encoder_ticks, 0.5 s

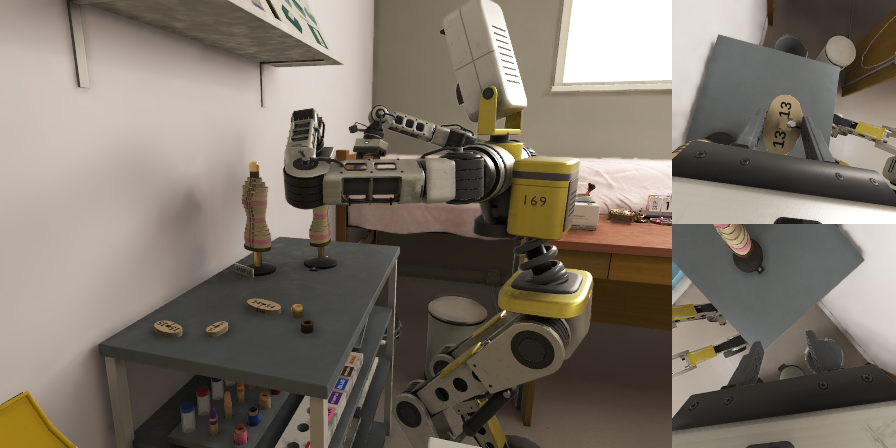R joints 101 40 -81 78 -72 92 -38, 521 -167 239, 6 33 -94, 98 -17 0, 60. L joints 86 43 -63 97 -81 82 -15, 490 106 232, 18 -51 -84, -94 -34 0, 48. Torso joints 285. Base. Camera -234 1014 391, 58 -78 -23, -81 -59 0
3200,2502,1122,2941,1231,3091,1617,60,3023,2537,1329,3156,1125,2986,1878,48,285,0,0,2048

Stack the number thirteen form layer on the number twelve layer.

3200,2502,1122,2941,1231,3091,1617,60,3023,2537,1328,3156,1125,2985,1878,75,285,0,0,2048
